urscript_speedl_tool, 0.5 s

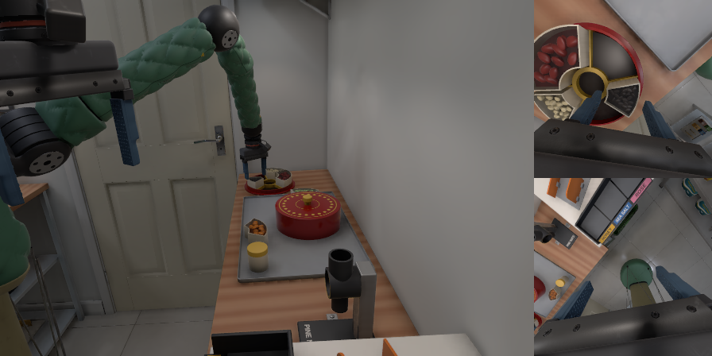R -198 104 325, 0 100 0, -56 0 -83, 110. L -77 497 1364, 0 100 0, -86 0 -50, 72. Base. Camera 1411, -2 35 93, 100 5 0

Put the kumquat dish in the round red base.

speedl(in_tool([0.001, 0.002, 0.000, 0.00, 0.00, 0.00]), a=5) # right
rq_move(0) # right
speedl(in_tool([0.165, 0.087, -0.043, 0.00, -0.01, 0.10]), a=5) # left
rq_move(88) # left
set_base([0.000, 0.000, 0.000])
